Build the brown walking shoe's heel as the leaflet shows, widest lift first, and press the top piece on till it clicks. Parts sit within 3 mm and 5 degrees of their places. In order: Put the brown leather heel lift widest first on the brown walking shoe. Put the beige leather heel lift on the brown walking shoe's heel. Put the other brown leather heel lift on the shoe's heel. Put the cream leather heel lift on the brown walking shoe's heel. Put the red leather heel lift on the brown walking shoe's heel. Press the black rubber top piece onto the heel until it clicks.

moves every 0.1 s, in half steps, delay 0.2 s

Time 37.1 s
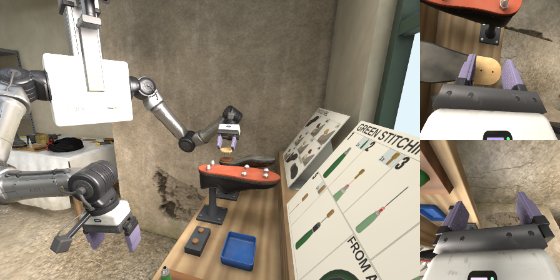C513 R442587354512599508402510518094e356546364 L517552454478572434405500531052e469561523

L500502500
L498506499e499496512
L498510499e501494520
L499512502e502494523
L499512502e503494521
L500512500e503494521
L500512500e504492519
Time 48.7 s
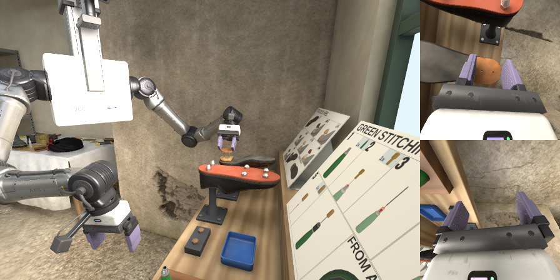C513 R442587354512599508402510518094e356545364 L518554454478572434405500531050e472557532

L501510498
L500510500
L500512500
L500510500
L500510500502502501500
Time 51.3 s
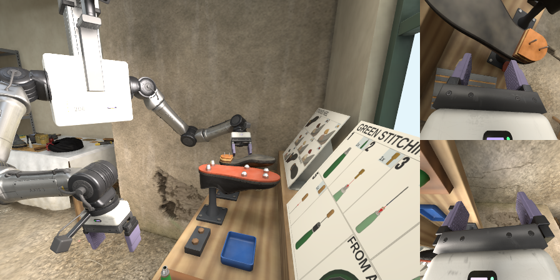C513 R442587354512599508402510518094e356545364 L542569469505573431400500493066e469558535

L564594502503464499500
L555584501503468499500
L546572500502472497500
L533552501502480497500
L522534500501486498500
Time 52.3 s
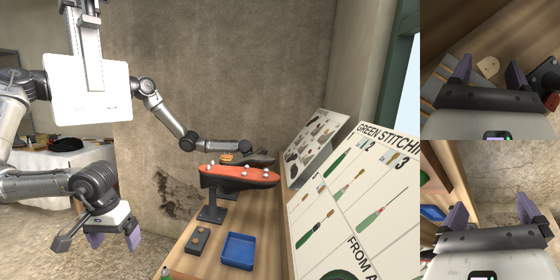C513 R442587354512599508402510518094e356545364 L562598470531573439410501456066e470561522

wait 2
L504514493499500502506
L506528487
L506534484497502501500
L505530489
L503524495
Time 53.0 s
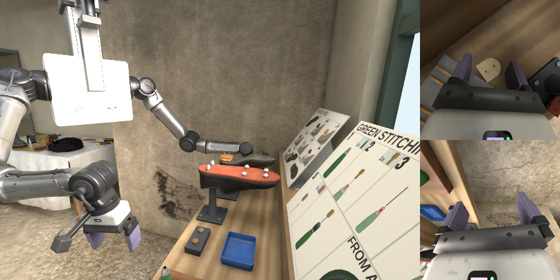C513 R442587354512599508402510518094e356545364 L563603468530573438410500457069e471560519

L501514498
L500506500498500499500
L500502500
hold
L500500500500500500460
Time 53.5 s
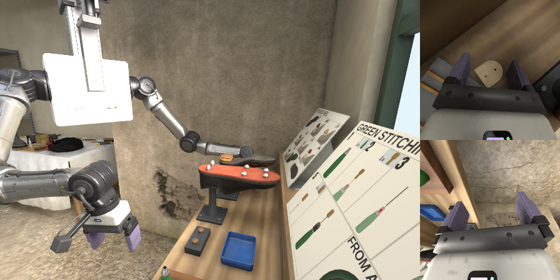C513 R442587354512599508402510518094e356545364 L563606467530572437410500457072e471560517

L500500500500500500460
L500500500500500500460
L500500500502500501460
L500500500502500501460
L500500500500500500490
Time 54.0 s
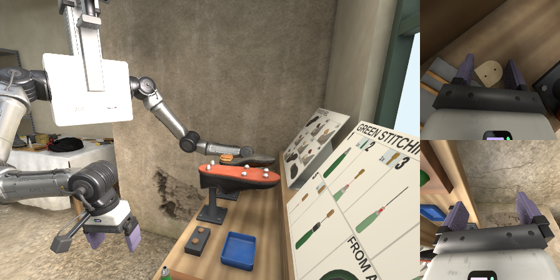C513 R442587354512599508402510518094e356545364 L563606467530572437410500457057e471560517

L500500500500500500490
L500500500500500500490
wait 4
L496480499500504500500
L490456501500510500500
L480438501500520500500
L470434502500530500500
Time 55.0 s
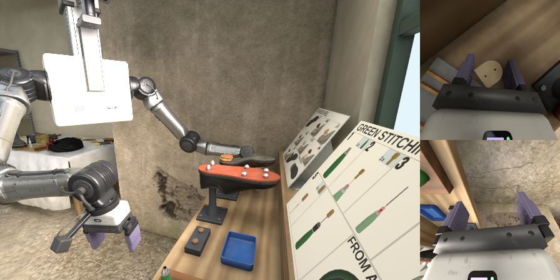C513 R442587354512599508402510518094e356545364 L563604467529572437409500459057e471560519

L463434502499538502500
L460432502499540502500
L460432502499540502500
L460432502500538500500
L460434502500538500500
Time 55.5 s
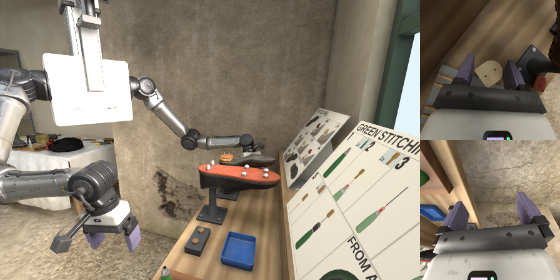C513 R442587354512599508402510518094e356545364 L554586468510572432401500486057e473557527

L461434501499540502500
L463432502499540502500
L463432502499538502500
L461438501499538502500
L459444497499540502500
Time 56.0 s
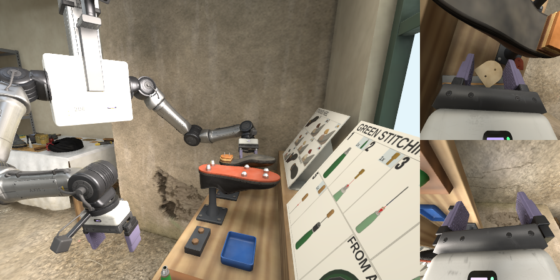C513 R442587354512599508402510518094e356545364 L544569468487572432402500520057e477552531

L460448492500540500500e526470512
L460452488500538500500e528462519
L460458485500538500500e528462516
L457464481499538502500e526464508
L456474473499538502500e526468501
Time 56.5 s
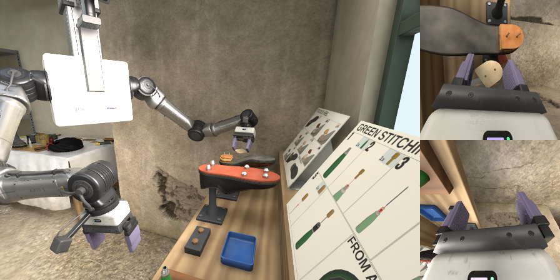C513 R442587354512599508402510518094e356545364 L534556467465572441414500551057e483544534

L456482468499538502500e525470495
L457490464500538500500e523474487
L457492464500536500500e522476481
L460494466499532502500e521478480
L468498472499528502500e518480483
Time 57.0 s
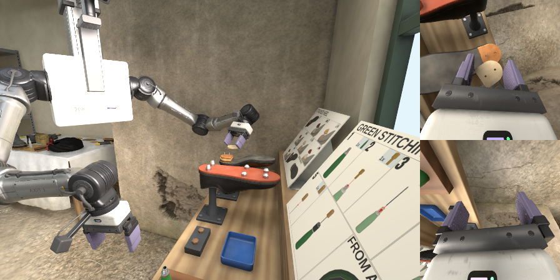C513 R442587354512599508402510518094e356545364 L523551459447572456436500577057e489537532

L481510482500518500500e513484492
L491518492500508500500e506492499
L497516498500502500500
hold
hold
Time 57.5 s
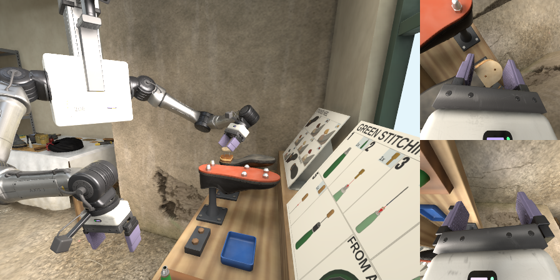C513 R442587354512599508402510518094e356545364 L517552454440572466450500587057e492534531

hold
hold
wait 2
L499502502
L499506502500502500500e502494504
L499510502e506490506
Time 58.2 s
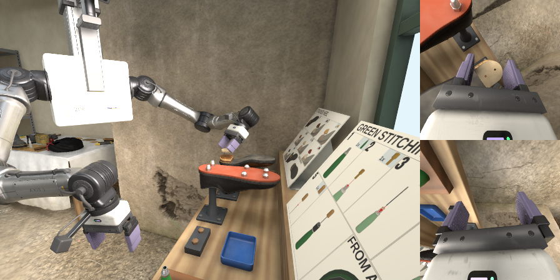C513 R442587354512599508402510518094e356545364 L517553454440572466450500587057e492534531

L500510500e506488506
L500512500e504492505
L500510500
L500512500
L500512500
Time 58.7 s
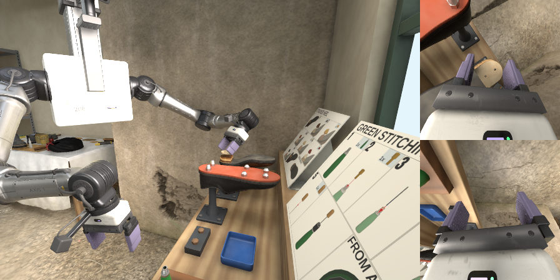C513 R442587354512599508402510518094e356546364 L516556454439572466451500587057e493532532

L500512500
L500512500
L500508500500500500510
hold
hold
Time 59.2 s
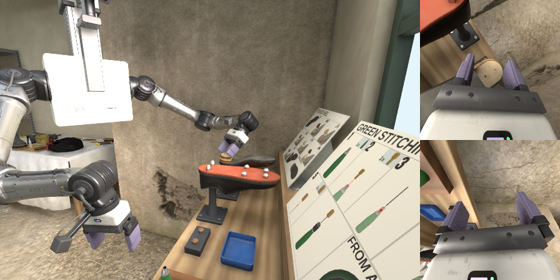C513 R442587354512599508402510518094e356546364 L516559454439572466451500587057e492533532

L500500500
hold
hold
hold
hold
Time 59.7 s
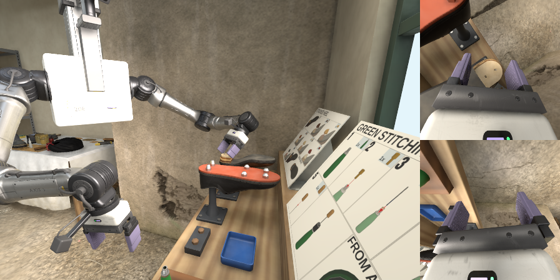C513 R442587354512599508402510518094e356546364 L516559454439572466451500587067e492533532

L503480502500498500491
L508462503502492501500
L521464502503480499500
L529482500503468499500
L532492499504462498500
L532494499504462498500
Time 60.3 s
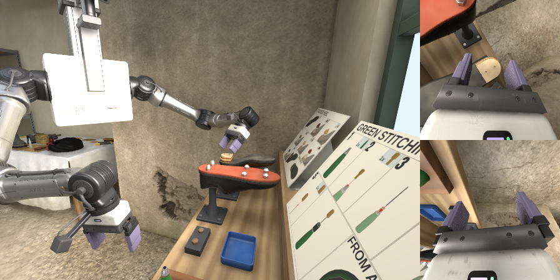C513 R442587354512599508402510518094e356546364 L520553454444573460440499580058e493531534

L532494499504462498500
L534494499503462499500
L533496501503462499500
L533496501504462498500
L533494501504462498500
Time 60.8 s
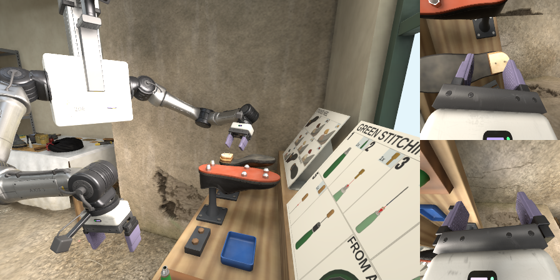C513 R442587354512599508402510518094e356546364 L528551454461575446417497555058e492529539

L533494501504462498500
L533494501504462498500
L533494501506462499500
L533494501506462499500
L535494502504462498500
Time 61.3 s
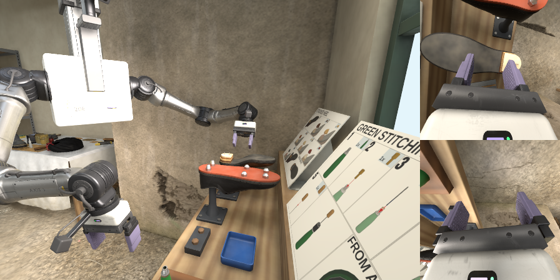C513 R442587354512599508402510518094e356546364 L537550454482578439403496524058e492527542

L535496502504462498500
L534496503503462499500
L532496502503462499500
L530498506504462498500
L527502511502462497500
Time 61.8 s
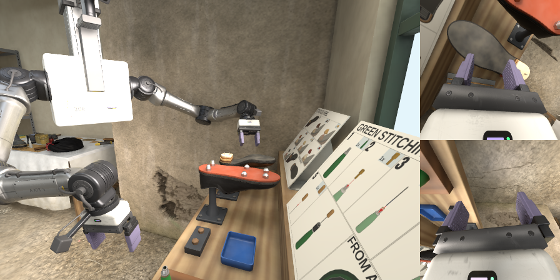C513 R442587354512599508402510518094e356546364 L546548455504580440401497490058e492525544

L519510518501462496500
L509520526496464495500e482506531
L497532529494464494500e454562518
L485544540491464492500e418626496
L473558554489464491500e389652486
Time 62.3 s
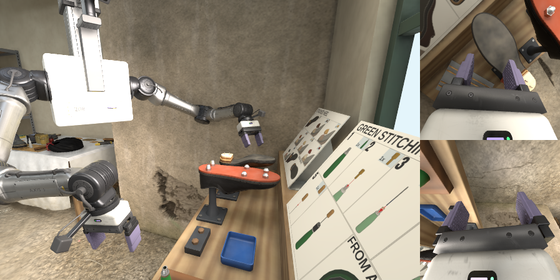C513 R442587354512599508402510518094e356545364 L550552460526578444409500458058e487529548

L464570565488468489500e372636494
L459574569486470488500e361622489
L451574563486470486500e345616469
L444576554487470484500e333610441
L437576537488470482500e329596410
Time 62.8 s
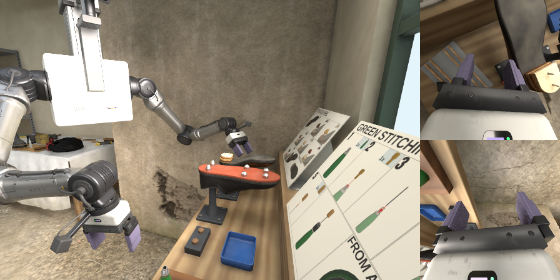C513 R442587354512599509402510518094e356546364 L541568475549568446425502434058e455563545

L433574520491468482500e336574400
L432566500495466482500e350548404
L432558483498466482500
L432550464499466483500
L435544454501468484500
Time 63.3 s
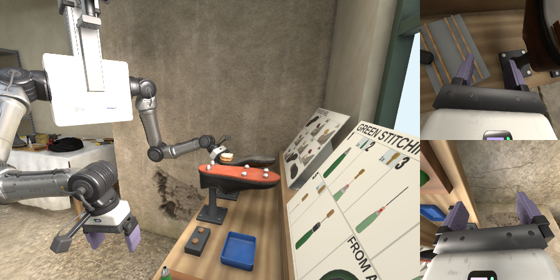C513 R442587354512599508402510518094e356545364 L524586480573555459448506415058e415579523

L449532454502474487500e410492404
L473516472
hold
hold
L500500500500500500500
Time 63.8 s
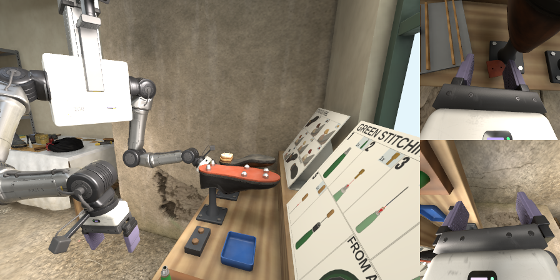C513 R442587354512599508402510518094e356545364 L514592472584548473464511407058e396579504

hold
hold
Le504500515
Le508502527
L501502498e508502524
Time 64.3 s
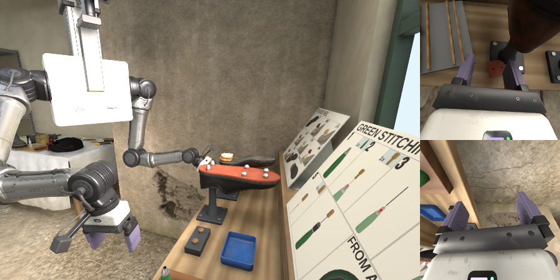C513 R442587354512599508402510518094e356545364 L514592472584548473464511407058e396579505

L505512489501496498500e503502495
L509520479502494497500e499498466
L506518480
hold
L499502502500498500500
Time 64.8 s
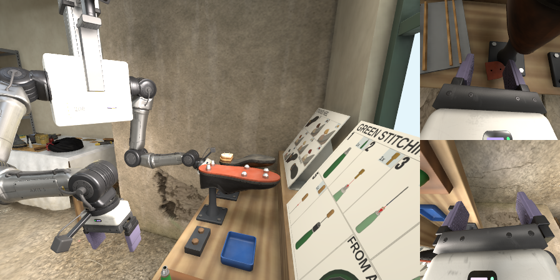C513 R442587354512599508402510518094e356545364 L515595469585547476467512406058e397579503

hold
hold
hold
L503502495502510501505e511504519
L506506492503522502500e523506534
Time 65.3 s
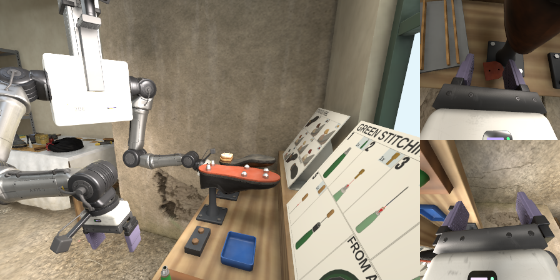C513 R442587354512599508402510518094e356545364 L515595469585547477468512406058e397579502

L508508491506530502500e529506546
L508508488506532502500e534504549
L506510484505532503500e539504550
L504510486505532503500e538502547
L504508491505530503500e534500539
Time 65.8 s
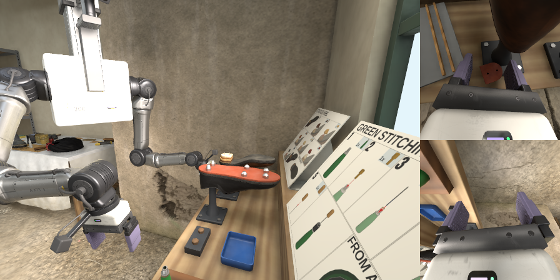C513 R442587354512599508402510518094e356545364 L516597466577550459446515417063e405580513

L502508494505526503500e529498529
L499510494503516502500e516498516
L499512497
L498512499
L500508500
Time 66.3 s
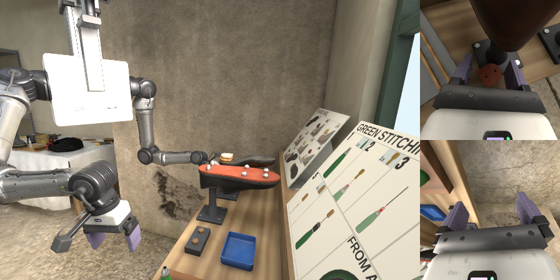C513 R442587354512599508402510518094e356545364 L517600464567553448432517429063e410580519

L500504500
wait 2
L500500500500500500460
L500500500500500500460
L500500500500500500460
hold
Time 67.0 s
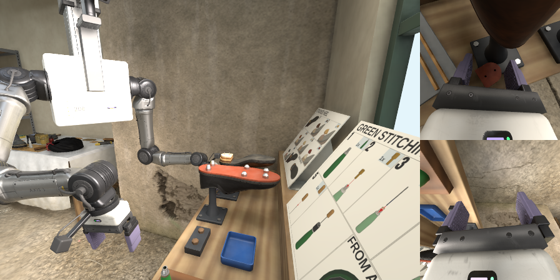C513 R442587354512599508402510518094e356545364 L517601464567553448432517429063e410580519

hold
L500500500500500500460
L500500500500500500490
L500500500500500500490
L500500500500500500490
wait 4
L493480507499504502500
L486458514499510504500
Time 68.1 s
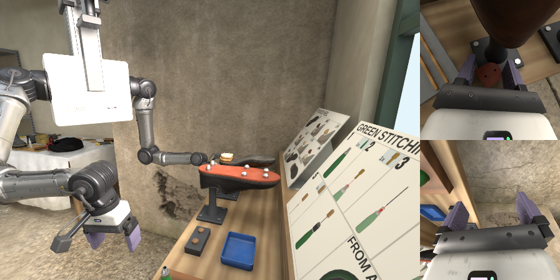C513 R442587354512599508402510518094e356545364 L517601464567553448432517429054e410580519

L484440521500520507500
L485432519499530512500
L486426517498536513500e564476591
L486426514498538513500e573470589
L485428512499540512500
